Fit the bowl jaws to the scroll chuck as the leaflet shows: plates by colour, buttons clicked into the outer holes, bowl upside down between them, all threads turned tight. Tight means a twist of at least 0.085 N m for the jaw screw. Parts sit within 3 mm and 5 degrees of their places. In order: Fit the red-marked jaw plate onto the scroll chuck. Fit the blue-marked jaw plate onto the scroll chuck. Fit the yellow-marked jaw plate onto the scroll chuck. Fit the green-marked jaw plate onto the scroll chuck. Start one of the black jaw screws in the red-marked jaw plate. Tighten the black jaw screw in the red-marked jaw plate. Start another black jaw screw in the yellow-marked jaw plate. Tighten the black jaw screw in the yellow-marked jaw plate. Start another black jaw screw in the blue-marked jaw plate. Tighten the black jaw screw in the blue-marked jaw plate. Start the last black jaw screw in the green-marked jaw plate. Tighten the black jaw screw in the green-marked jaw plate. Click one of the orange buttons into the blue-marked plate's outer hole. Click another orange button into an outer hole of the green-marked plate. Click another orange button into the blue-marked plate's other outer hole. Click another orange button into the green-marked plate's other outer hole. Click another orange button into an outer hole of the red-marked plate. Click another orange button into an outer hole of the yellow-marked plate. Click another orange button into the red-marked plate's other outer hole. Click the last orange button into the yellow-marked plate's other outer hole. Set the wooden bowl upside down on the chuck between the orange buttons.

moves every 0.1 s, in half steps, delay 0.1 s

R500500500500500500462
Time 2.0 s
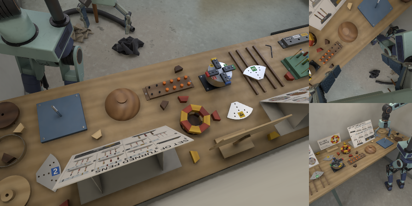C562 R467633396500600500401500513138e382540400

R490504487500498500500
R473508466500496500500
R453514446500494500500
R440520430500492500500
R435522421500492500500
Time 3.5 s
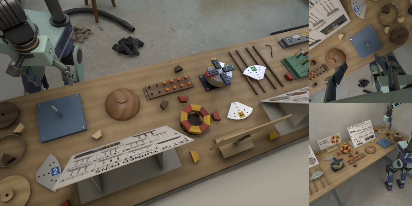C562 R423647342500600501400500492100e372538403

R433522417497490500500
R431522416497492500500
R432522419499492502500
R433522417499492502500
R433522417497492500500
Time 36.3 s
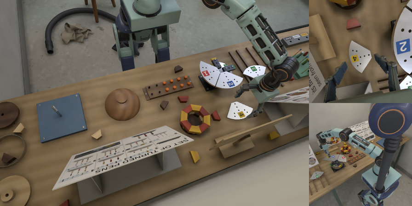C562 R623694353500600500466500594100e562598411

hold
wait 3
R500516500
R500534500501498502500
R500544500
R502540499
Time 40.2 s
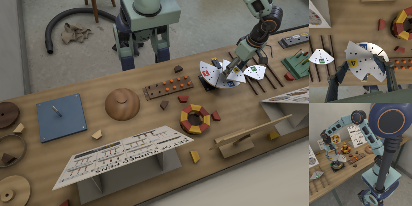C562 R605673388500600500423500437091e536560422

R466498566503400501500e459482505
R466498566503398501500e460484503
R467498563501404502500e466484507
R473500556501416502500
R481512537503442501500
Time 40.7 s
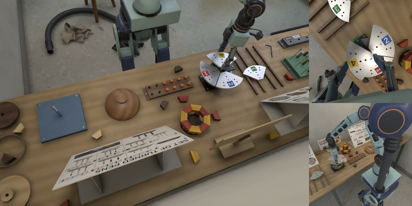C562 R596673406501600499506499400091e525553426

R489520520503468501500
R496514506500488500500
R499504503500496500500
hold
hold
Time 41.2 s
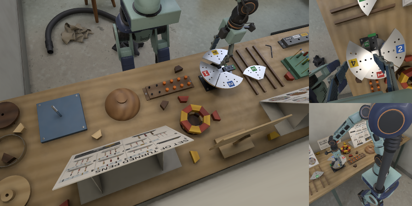C562 R593676411500600500535500406091e524553425

hold
hold
hold
R500512500499500498500
R501524502
R501524502499500498500
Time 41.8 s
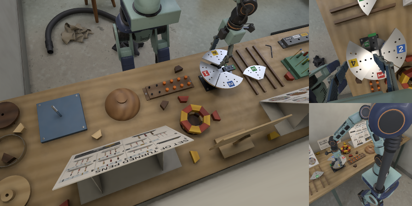C562 R593678411501600500535500406091e524554424

R500518500
R500512500
R500512500
hold
hold
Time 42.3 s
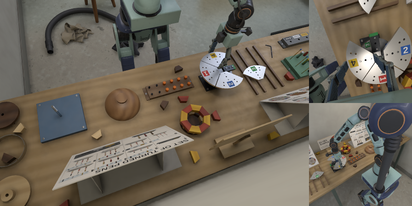C562 R593682411501600499535499406091e526555423

hold
R500502500500500500513
R500500500
hold
hold
hold
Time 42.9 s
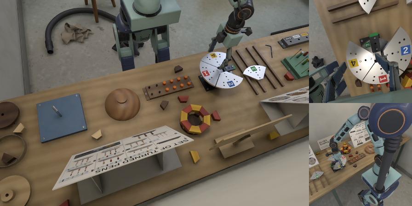C562 R593682411501600499535499406104e526555423

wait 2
R500476500
R509452500501500502500
R539452498
R572468498501500502496
R595484497
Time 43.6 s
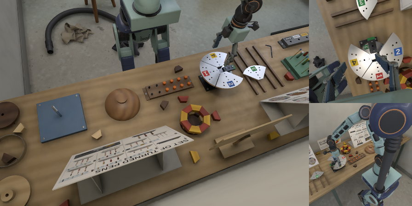C562 R598674411501600500535500406104e525554425

R599496497
R600502499
R599502497
R599500497
R602500498
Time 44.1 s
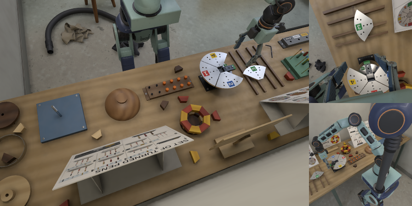C562 R625672411499600500535501406100e544566420

R600504499e575566501
R598512498
R592530496
R582550496
R556566499
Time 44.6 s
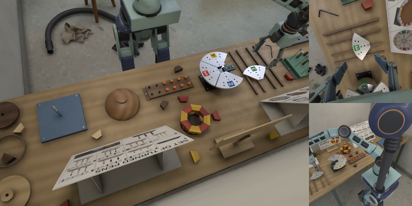C562 R651677410499600501535501406100e565585421

R532572499
R514558498
R506538499
R502518499
hold
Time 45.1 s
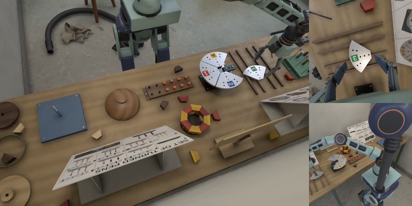C562 R658691410500600500535500406100e574598423

hold
hold
hold
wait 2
R498516501
R499532503
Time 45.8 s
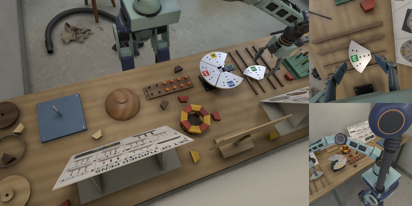C562 R658692410500600500535500406100e574598423

R501542502
R501540502500502500500
R500532500
R500524500
R500512500
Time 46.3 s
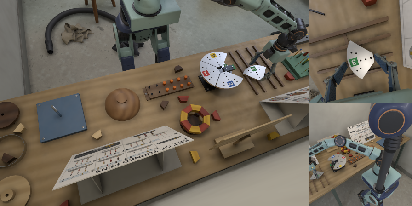C562 R658701411500600500534500406100e575603423

R500504500
hold
R500500500500500500475
hold
hold
hold
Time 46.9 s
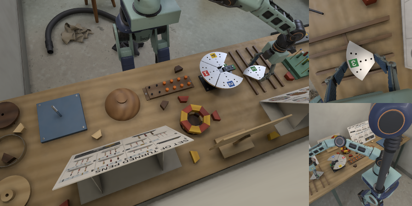C562 R658702411500600500534500406095e575604423

hold
hold
hold
hold
R500476500
R500450500
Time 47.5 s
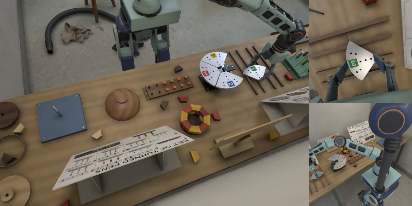C562 R658702411500600500534500406091e575604423

R497420499500504500500
R490408498500510500500e479454498
R473404494500526500500
R455416492501546502500
R433436488501566502500
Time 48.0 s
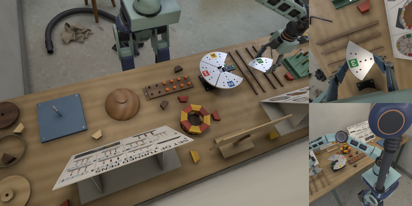C562 R655683410500600499525499403091e570592423

R419460486501582502500
R411480483500590500500
R409490484500592500500
R409496484501592502500
R412498485503590501500
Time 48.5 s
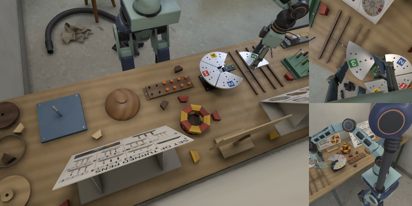C562 R634673406501600499452500412091e554570424

R418500484501584502500
R431500487501570502500
R455510492501546502500
R476518495501522502500e493498494
R493514499500508500500
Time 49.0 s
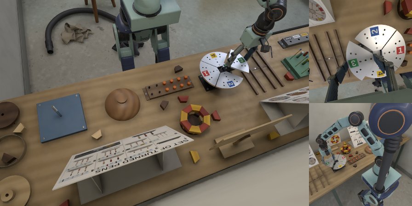C562 R614674402500600500407500462091e544560429

hold
hold
hold
R500500500
hold
hold
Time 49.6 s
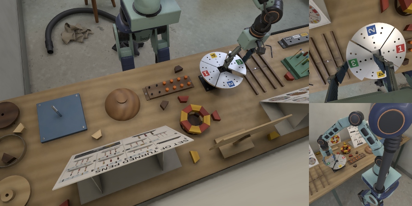C562 R614676402500600500406500465091e543560428

R502512499
R502524499
R502524499
R500516500
R498512501500500500500
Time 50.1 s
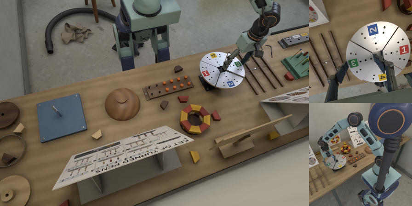C562 R614680402500600500406500465091e545561427

R500514500
hold
R500502500
hold
hold
R500502500500500500513
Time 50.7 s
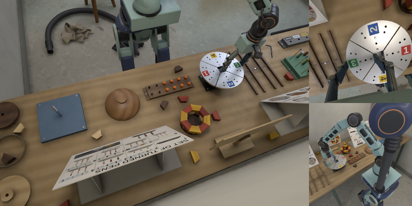C562 R614682402500600500406500465091e546562426

R500500500
hold
hold
hold
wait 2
R495474498500498500500
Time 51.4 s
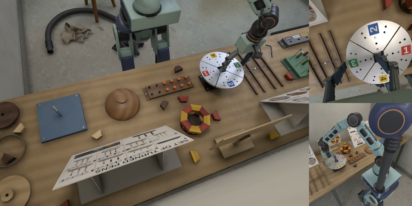C562 R614682402500600500406500465104e546562426

R487452495500490500460
R453460484500468500460
R418482473500446500460
R399496466500434500460
R398498467501432502460
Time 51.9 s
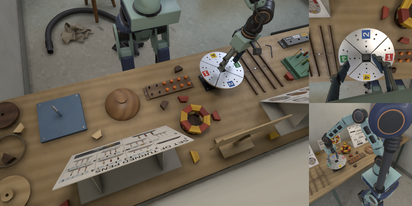C562 R601675398500600500420500440076e536557427

R401500466501434502460
R401500466501434502467e428486491
R399500466501432502500
R399498466501432502500
R399500466501432502500
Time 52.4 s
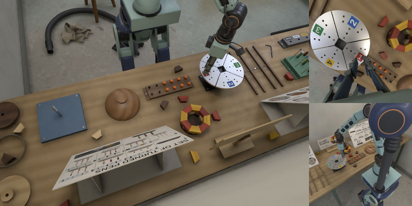C562 R574675388500600500471500404022e517551426

R399500466503432501500
R399500466502432499500
R399500466500432500500
R398500467499432503500
R399504466501432502500
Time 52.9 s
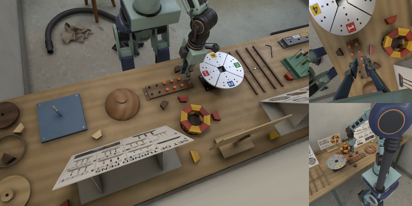C562 R547675379500600500533500406022e499550427

R405520468500434500500
R414540471500442500500e436528479
R436560480501456502500
R461570487499472503500
R484560494498488501500
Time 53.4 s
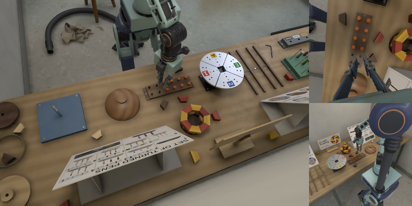C562 R525685372500600501575500434022e482556423

R495544498
R498522501
hold
R500498500
hold
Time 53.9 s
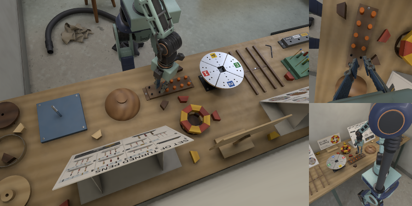C562 R524692371500600500577500437022e481560417

hold
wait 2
R502518499
R502534499
R502536499
R500528500
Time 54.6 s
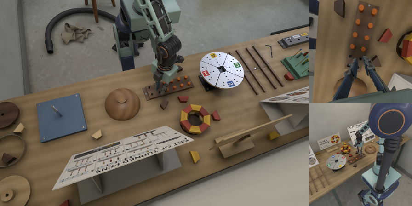C562 R524697371500600500577500436022e482562415

R502514499
R500506500
R500500500
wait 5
R501500502
hold
hold
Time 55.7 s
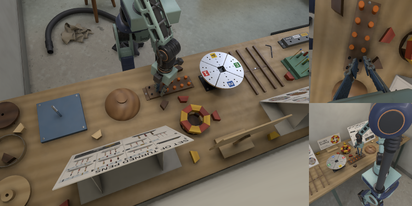C562 R524700371500600500577500436022e483564412

R500500500500502500478
hold
R500500500500500500500
hold
hold
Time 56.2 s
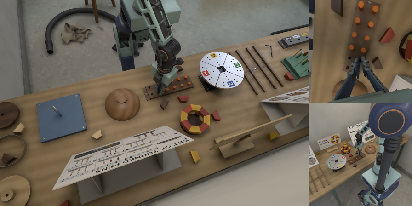C562 R524700371500600500577500436008e483564412

hold
hold
hold
R500474500
R502446499
R508420503500496500500
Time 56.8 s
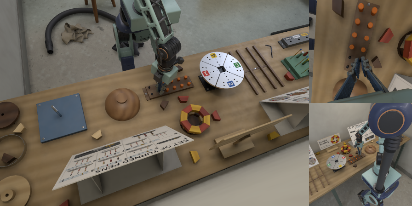C562 R524696371500600500577500436008e483563414

R519408507500492500500
R539408513503484501500
R560420521503476501500
R580446526502466499500e520488511
R595466530502460499500e523498492
